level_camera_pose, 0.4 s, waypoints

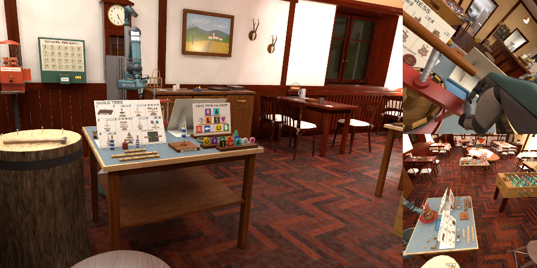R -441 300 2192, 0 100 0, 29 0 -96, 9, tips 18 29 106, 18 63 108, 6 44 66. Base. Camera 1311, 1 25 97, 100 -5 0
R390575798500600500529500404009t500500500i500500500m500500500 B500500500

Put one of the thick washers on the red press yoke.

R390576798500600500529500404007t500501500i501497498
